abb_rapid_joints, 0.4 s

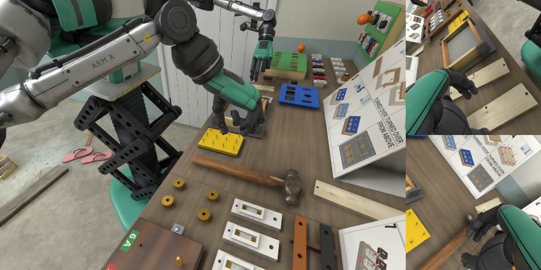R joints 42 62 -32 127 58 -75 27, 466 -192 943, 0 0 -100, 92 39 0, 24, tips 15 27 125, 24 67 126, 6 66 125, -10 40 66, -21 39 60. L joints 71 82 -76 100 121 -68 -79, 421 329 862, 0 0 -100, -6 100 0, 56, tips 15 -12 125, 24 -82 125, 7 -82 125, -10 -40 66, -22 -39 60. Torso joints 235. Base. Camera 537 -516 1185, -32 72 -62, 92 39 -2
T_ROB_R: MoveAbsJ [42.3,62.2,-31.9,127.5,58.4,-74.9,27.1], vmax, fine, tool0;
T_ROB_R: g_MoveTo 23.8;
T_ROB_R: Set_thumb [14.6,27.5,124.6];
T_ROB_R: Set_index [23.8,66.5,125.6];
T_ROB_R: Set_middle [6.1,66.1,124.9];
T_ROB_R: Set_ring [-10.0,40.0,66.0];
T_ROB_R: Set_little [-21.5,38.9,59.6];
T_ROB_L: MoveAbsJ [71.0,81.6,-75.9,99.8,120.9,-67.6,-79.5], vmax, fine, tool0;
T_ROB_L: g_MoveTo 56.0;
T_ROB_L: Set_thumb [14.7,-11.5,124.6];
T_ROB_L: Set_index [23.8,-82.5,125.2];
T_ROB_L: Set_middle [6.5,-82.4,125.5];
T_ROB_L: Set_ring [-10.1,-40.0,66.1];
T_ROB_L: Set_little [-21.6,-38.6,60.0];
Set_torso [235.0];
Set_base [0.0,0.0,0.0];

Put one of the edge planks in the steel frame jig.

T_ROB_R: g_MoveTo 23.9;
T_ROB_R: Set_thumb [14.7,27.6,124.7];
T_ROB_R: Set_index [23.6,66.3,125.8];
T_ROB_R: Set_ring [-10.0,40.0,66.1];
T_ROB_R: Set_little [-20.9,39.1,59.1];
T_ROB_L: MoveAbsJ [69.1,80.7,-76.7,98.7,120.7,-65.6,-81.3], vmax, fine, tool0;
T_ROB_L: g_MoveTo 56.2;
T_ROB_L: Set_thumb [14.7,-11.3,124.6];
T_ROB_L: Set_index [23.8,-82.7,125.2];
T_ROB_L: Set_middle [6.5,-82.5,125.4];
T_ROB_L: Set_ring [-10.1,-40.4,65.6];
T_ROB_L: Set_little [-21.3,-38.6,60.0];
Set_base [-0.1,0.1,0.0];
